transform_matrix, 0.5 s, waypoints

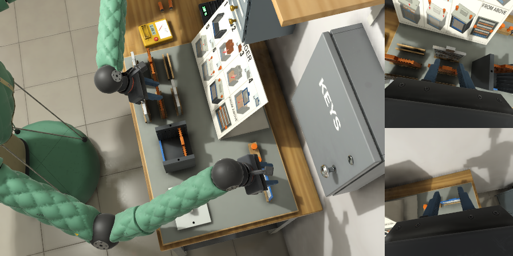R 1027 -385 207, 69 9 -72, 13 -99 0, 43. L 696 -34 150, 65 8 -76, 13 -99 0, 42. Camera 796 -669 1499, 1 34 -94, 99 -11 -3
right matrix: 0.711 0.129 0.692 1.027 0.090 -0.992 0.092 -0.385 0.698 -0.003 -0.716 0.207; gripper: 0.043
left matrix: 0.750 0.133 0.648 0.696 0.103 -0.991 0.083 -0.034 0.653 0.004 -0.757 0.150; gripper: 0.042

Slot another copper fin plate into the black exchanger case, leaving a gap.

right matrix: 0.711 0.129 0.691 1.027 0.090 -0.992 0.091 -0.385 0.697 -0.002 -0.717 0.207
left matrix: 0.747 0.135 0.651 0.697 0.105 -0.991 0.084 -0.033 0.657 0.006 -0.754 0.121
